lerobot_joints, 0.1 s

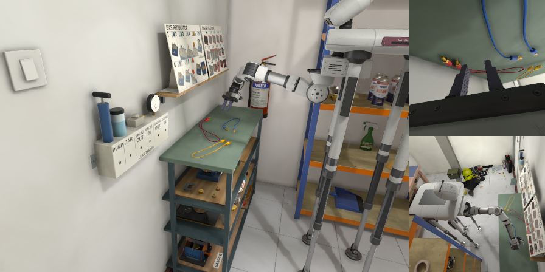R joints -2 104 116 75 -87 -98 40, 804 -191 883, 19 57 -80, -95 32 0, 30. Torso joints 620. Base. Camera 232 1455 1392, 37 -85 -38, -91 -41 1
{"j1.pos": -2.0, "j2.pos": 104.2, "j3.pos": 116.0, "j4.pos": 75.5, "j5.pos": -87.3, "j6.pos": -98.2, "j7.pos": 39.9, "grip.pos": 27, "t1.pos": 620.4, "forward.pos": 0.0, "left.pos": 0.0, "turn_left.pos": 0.0}

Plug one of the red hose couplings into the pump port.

{"j1.pos": -3.2, "j2.pos": 103.5, "j3.pos": 117.7, "j4.pos": 75.7, "j5.pos": -79.9, "j6.pos": -93.9, "j7.pos": 48.2, "grip.pos": 27, "t1.pos": 621.0, "forward.pos": 0.0, "left.pos": 0.0, "turn_left.pos": 0.0}
